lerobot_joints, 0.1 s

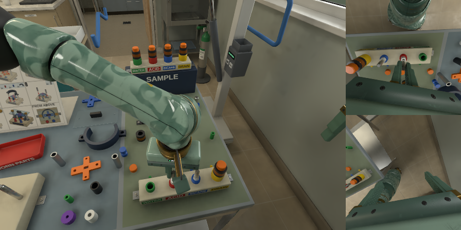R joints 98 74 -75 115 145 -131 90, 405 -370 1079, 0 0 -100, -1 -100 0, 110. L joints 113 13 -114 117 117 -77 122, 350 22 951, 0 0 -100, 0 100 0, 10. Torso joints 326. Base. Head 5 45. Camera 152 7 1365, 70 6 -71, 9 -100 0
{"right_j1.pos": 98.3, "right_j2.pos": 74.1, "right_j3.pos": -75.4, "right_j4.pos": 115.3, "right_j5.pos": 144.7, "right_j6.pos": -131.0, "right_j7.pos": 90.0, "right_grip.pos": 100, "left_j1.pos": 113.1, "left_j2.pos": 12.8, "left_j3.pos": -114.0, "left_j4.pos": 117.4, "left_j5.pos": 116.8, "left_j6.pos": -77.2, "left_j7.pos": 121.8, "left_grip.pos": 10, "t1.pos": 326.2, "forward.pos": 0.0, "left.pos": 0.0, "turn_left.pos": 0.0, "pan.pos": 5.0, "tilt.pos": 45.0}

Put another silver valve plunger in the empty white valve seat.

{"right_j1.pos": 98.3, "right_j2.pos": 74.1, "right_j3.pos": -75.4, "right_j4.pos": 115.2, "right_j5.pos": 144.7, "right_j6.pos": -131.0, "right_j7.pos": 90.0, "right_grip.pos": 100, "left_j1.pos": 112.8, "left_j2.pos": 12.6, "left_j3.pos": -114.2, "left_j4.pos": 117.4, "left_j5.pos": 116.3, "left_j6.pos": -77.0, "left_j7.pos": 122.0, "left_grip.pos": 0, "t1.pos": 326.2, "forward.pos": 0.0, "left.pos": 0.0, "turn_left.pos": 0.0, "pan.pos": 4.9, "tilt.pos": 45.0}
